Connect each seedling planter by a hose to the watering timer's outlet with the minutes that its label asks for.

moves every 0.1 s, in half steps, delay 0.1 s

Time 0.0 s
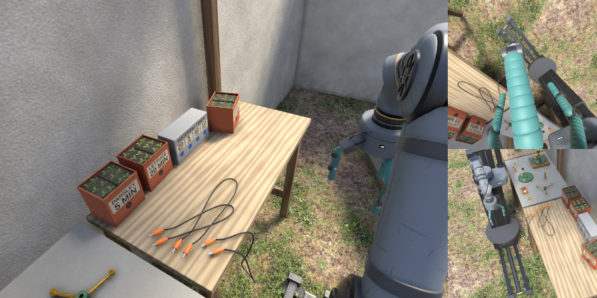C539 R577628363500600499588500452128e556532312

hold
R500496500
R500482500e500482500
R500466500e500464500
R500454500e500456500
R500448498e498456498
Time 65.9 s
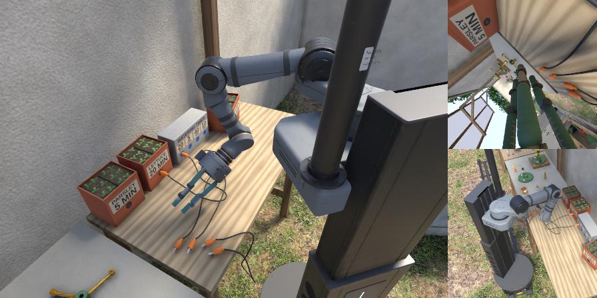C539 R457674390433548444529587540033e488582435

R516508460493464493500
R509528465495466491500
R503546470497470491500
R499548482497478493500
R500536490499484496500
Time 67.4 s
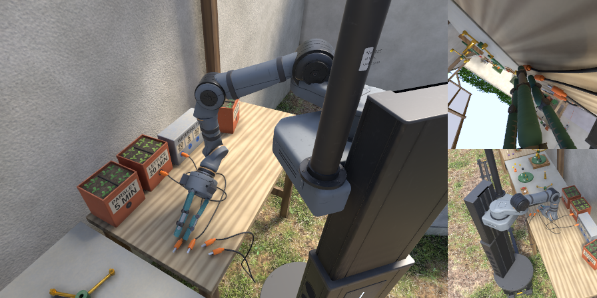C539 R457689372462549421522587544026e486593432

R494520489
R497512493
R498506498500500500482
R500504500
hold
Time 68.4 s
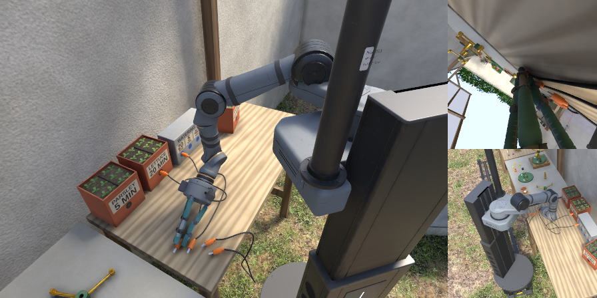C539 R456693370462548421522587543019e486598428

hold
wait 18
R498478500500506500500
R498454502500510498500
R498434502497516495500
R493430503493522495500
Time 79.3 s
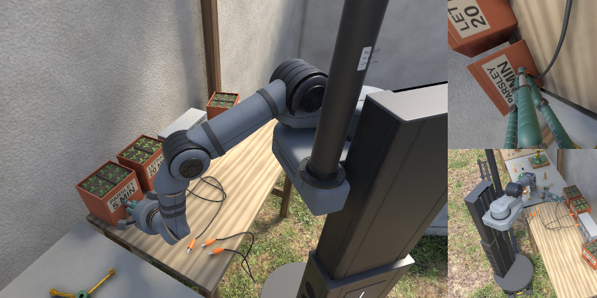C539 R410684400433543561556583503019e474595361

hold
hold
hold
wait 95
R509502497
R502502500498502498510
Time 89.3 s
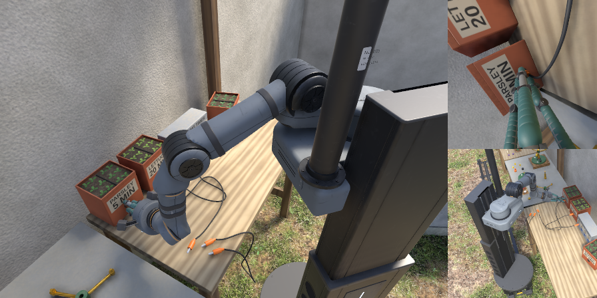C539 R411684400433543561556583503019e474594361

R500502502498502498509
hold
hold
R500498500
R508486489
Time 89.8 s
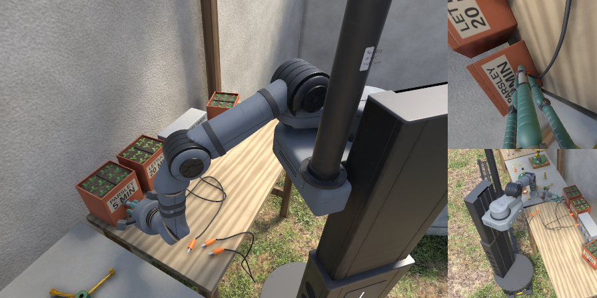C539 R411684400434544561557582502027e474594361

R518468476500500500503
R533450469
R543442468500498500504
R545452473498490500500
R544468480498480502500
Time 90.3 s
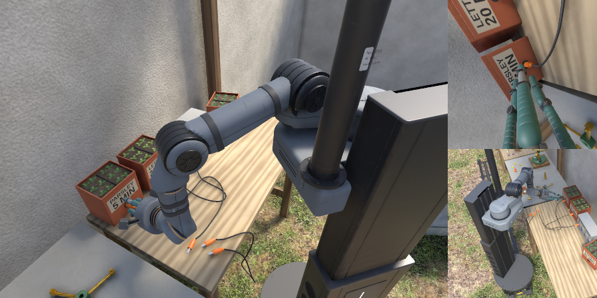C539 R417674394433544560557582502033e474583354

R540486490496472501500
R535500493494468501500
R533506495494466501500
R531506493494464501500
R532504491492464501500
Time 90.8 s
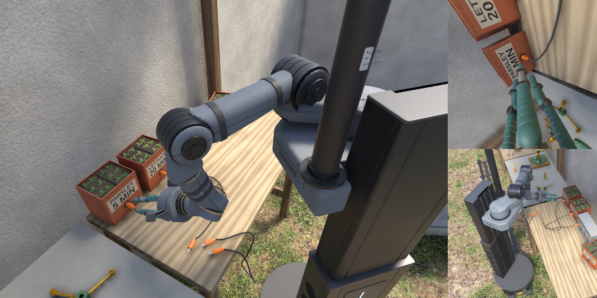C539 R428670390420546538554583513033e476578356

R533504493492464501500
R533506493494464501500
R533504493494464501500e497526574
R535504493492464501500
R536504491492464501500
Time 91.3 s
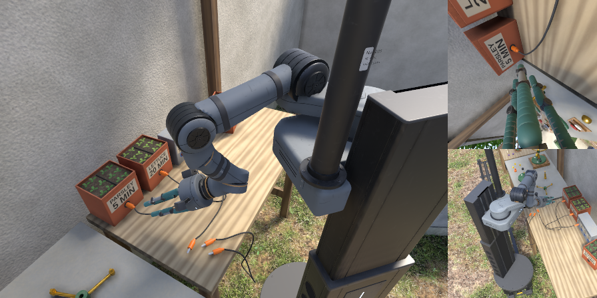C539 R437671388412548506548584524033e477583372

R536504491494464499500
R537504494494464499500
R537504494492464499500
R539504494492464497500
R539502496494462497500
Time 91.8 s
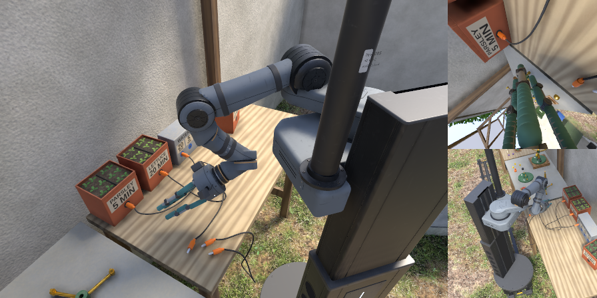C539 R447673385416548474540586532033e477587399

R541502494494462497500
R544504493495462495500
R544504493495462493500
R543504495497462493500
R543506495497462493500
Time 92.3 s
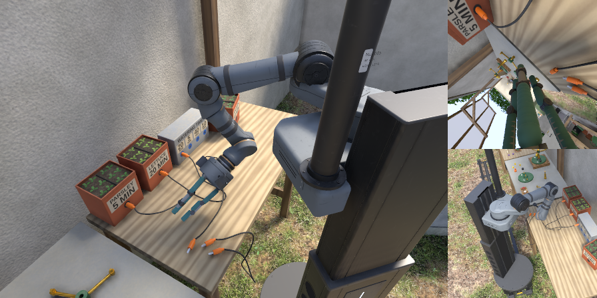C539 R459673383432548445531587538033e483584427

R543506495495462493500
R541510494497462493500
R530528492499464496500
R514548488499468496500
R504550488499476494500
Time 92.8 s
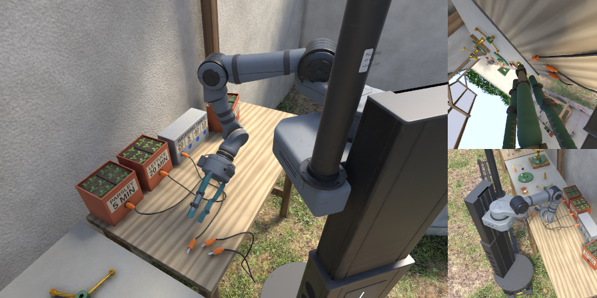C539 R470676381456548424521588543033e489583441

R497538491501486496500
R499520496502494498500
R500506498
hold
hold
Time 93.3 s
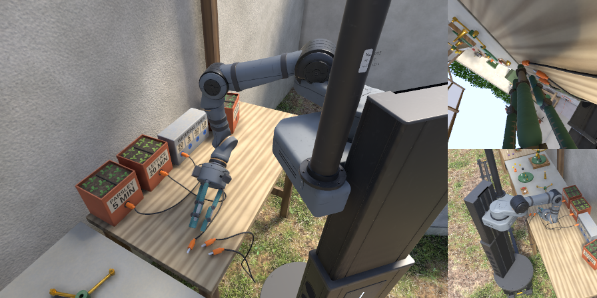C539 R470684378468548419518588545033e489589440

R492514485500498500496
R487526468500498500493
R485530463
R488528470
R491524478
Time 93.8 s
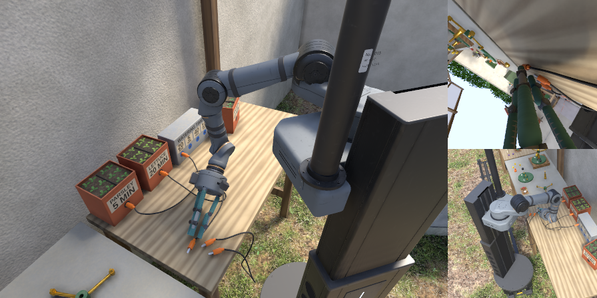C539 R468689373469548418517587545026e488594435

R494520487
R497514495
R498508500502500500482
hold
hold
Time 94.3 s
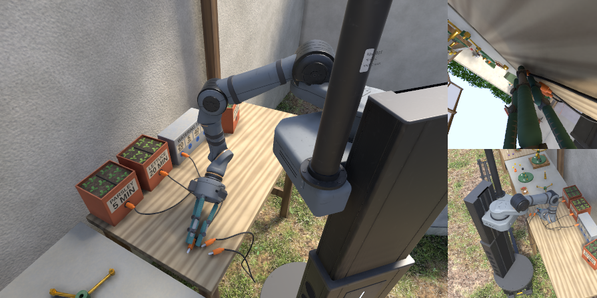C539 R467693370469548418517588545024e487598431

R496508501
hold
hold
hold
hold
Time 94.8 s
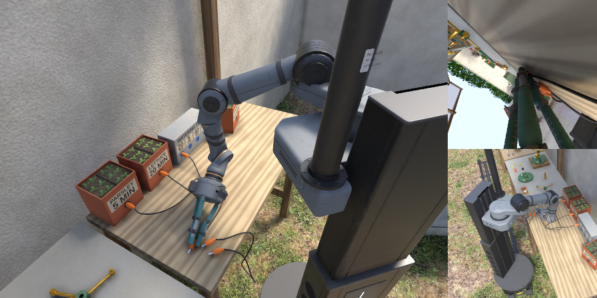C539 R467693370469548418517588545019e487598431

hold
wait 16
R496502501
R494482501500506498500
R495456503498512498500
R502434512497518495500
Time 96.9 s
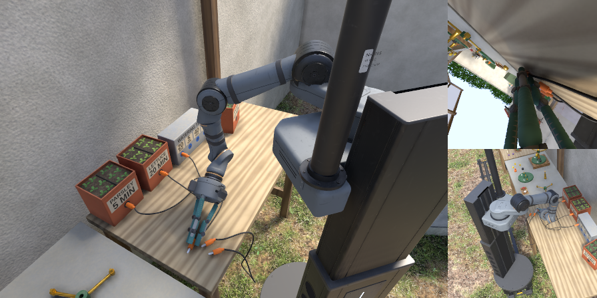C539 R467692370468549419518587545019e487596431

R506430525495524495500
R511450546493530495500
R514476567491534495500
R516490577488536496500
R518494580489536494500
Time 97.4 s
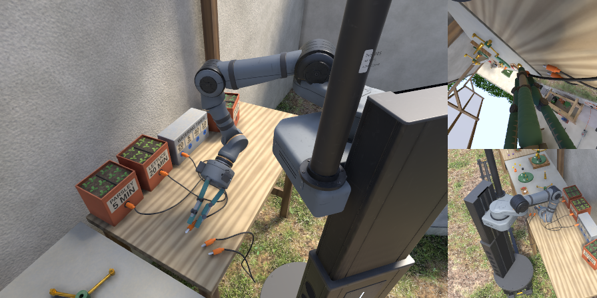C539 R468678380451548427533587536019e488585439

R516494579491534495500
R516494579491534495500
R516496577491536495500
R514496579491536495500
R512496581491536495500
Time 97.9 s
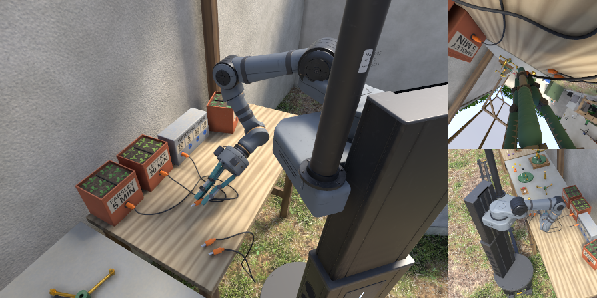C539 R473676401431545443546588514019e501590458

R512498581490536496500e552508546
R512500581490536496500
R512500581490536498500
R510502582490536498500
R508502582490536498500
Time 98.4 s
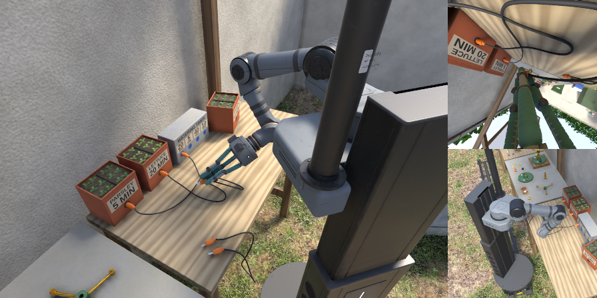C539 R476675423417544465550586489019e515593471

R506504582490536498500
R506504582490534498500
R505504584490536500500
R505504584490536500500
R504506582490536500500
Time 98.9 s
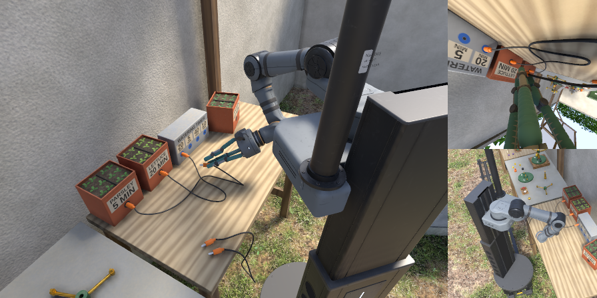C539 R478676446410542490543583464019e527595480

R504506582490536500500
R500508581492536501500
R492512580492534501500
R472522566494526501500
R456526552496516499500
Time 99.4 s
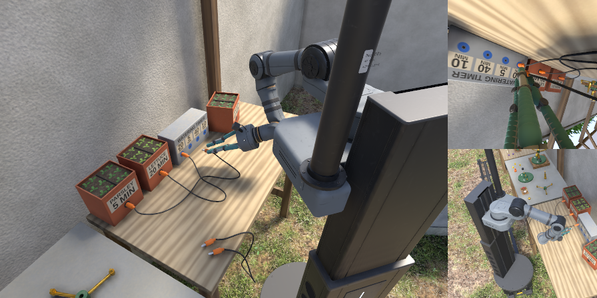C539 R478678468411542516527579445019e530595482

R456524534498510500500
R469518519498506500500
R484510510
R493504503
R498500500
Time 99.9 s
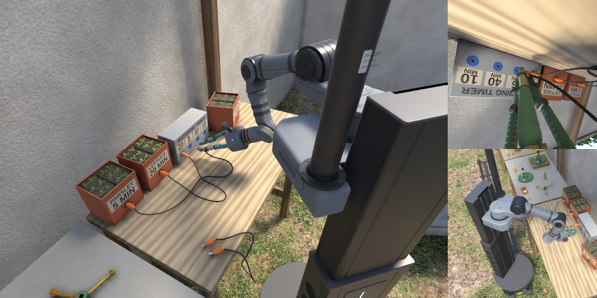C539 R469684477412542523522577441019e523597478

hold
hold
hold
hold
hold
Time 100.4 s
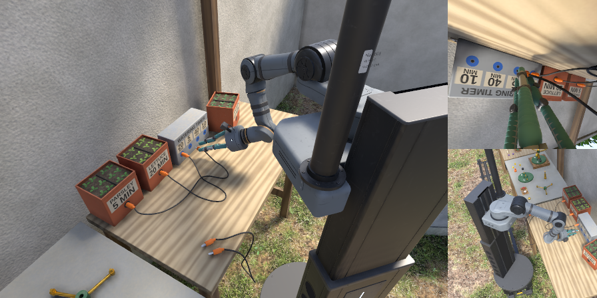C539 R468684477412542523522577441019e523597478

hold
hold
hold
hold
hold
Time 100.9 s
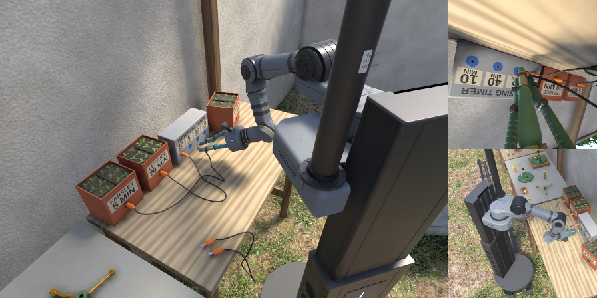C539 R468684477412542523522577441019e523597478

hold
hold
hold
hold
hold
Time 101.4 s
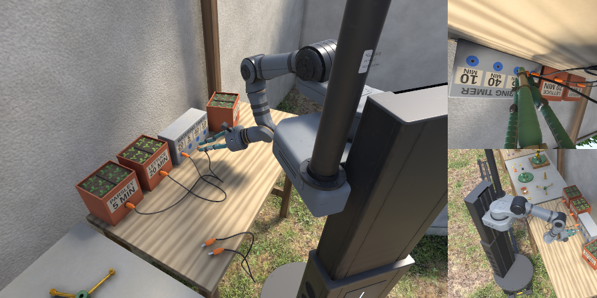C539 R468684477412542523522577441019e523597478

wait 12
R498500500
R487500504500502500500
R476500510502504498500
R474500512
R478500509
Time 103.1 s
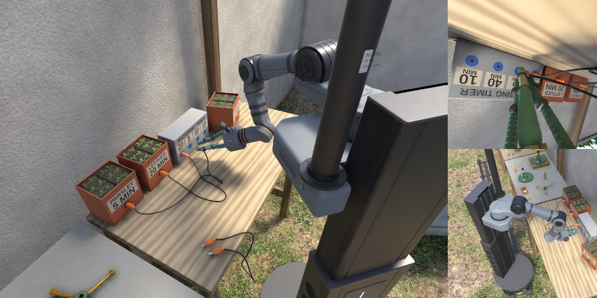C539 R466684478413542524522578441019e520596477

R482500509
R484500510
R484498512502500502500
R479498515
R477496517503502505500
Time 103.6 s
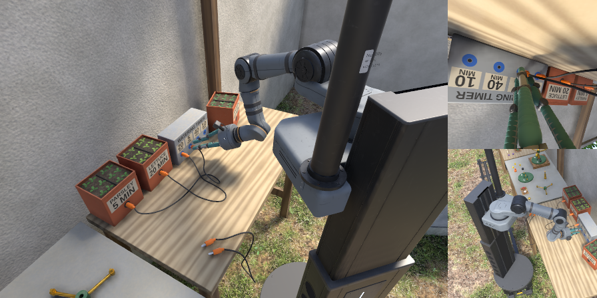C539 R462684480413543524522578441019e517595475

R477494517508502503500
R475494518519502497500
R473492516530502490500
R474492514536502487500
R472494512537500485500
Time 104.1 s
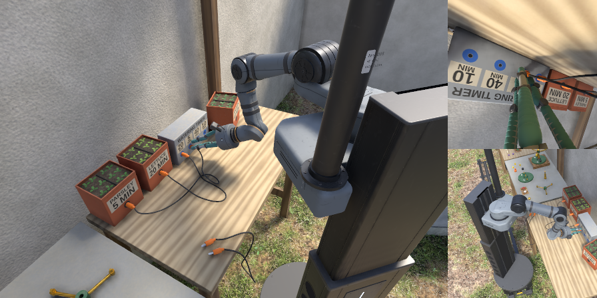C539 R460684481415545529526582449019e512594472

R472494512537500485500
R472494512536500487500
R470494510536498487500
R470494510536498487500
R470494510539498486500
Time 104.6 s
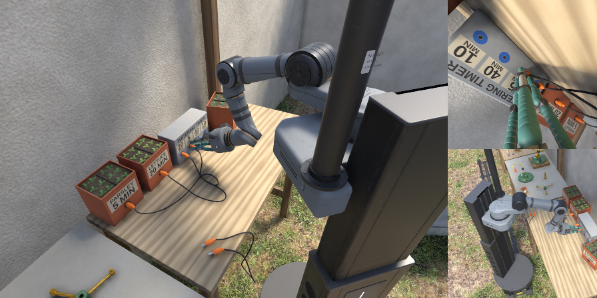C539 R459684480424548544541588475019e501593463

R469494507539498486500
R469494507536498487500
R470494508534496489500
R477494505521496493500
R485496504509498497500
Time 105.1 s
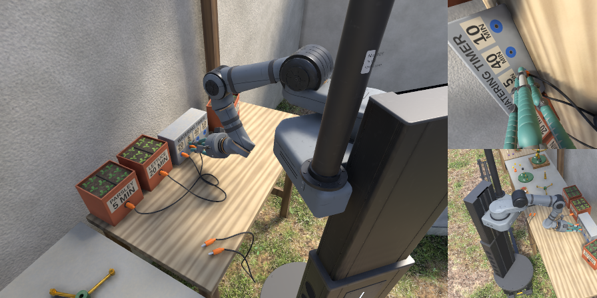C539 R459684479432545558556583501019e491596450

R494498499502498500500
R501498496502498500500
R503498494500498500500e499500496
hold
hold
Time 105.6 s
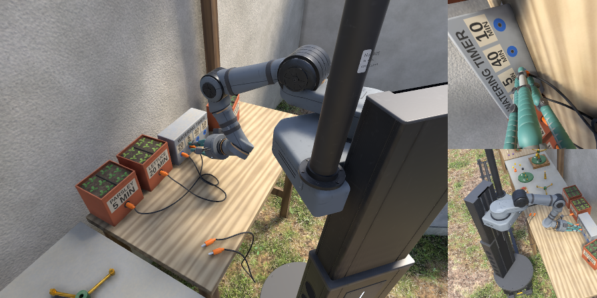C539 R459684479433545559558582503019e489596448

hold
hold
hold
hold
hold
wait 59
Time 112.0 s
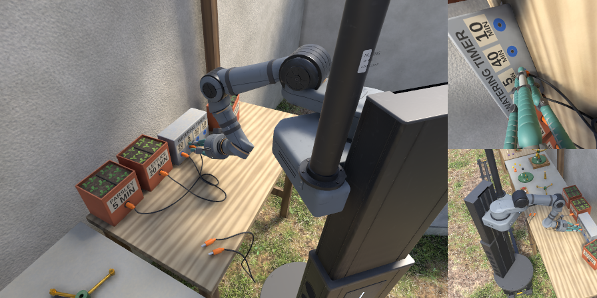C539 R459684479433545559558582503019e490596448

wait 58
R501500496
R498500498500500500510
R498500498500500500509
hold
hold
R500498498
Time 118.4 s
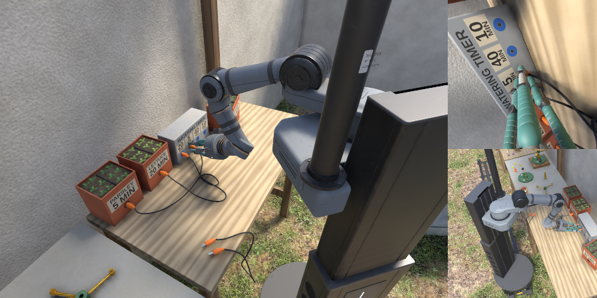C539 R459684479433545559558582503027e489596447

R508484487
R518468476500500500503
R533452469
R542442462500498500504
R545452446498490502500
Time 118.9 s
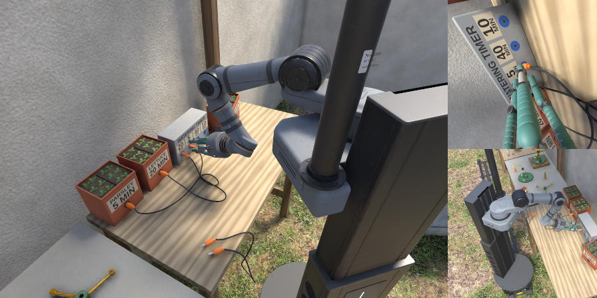C539 R461679475433545559558582503030e487592447

R539470429495480503500
R530492424493476503500e557538549
R521504430493478503500e578538561
R516504434493478503500e579538549
R520504422493472505500e569544541
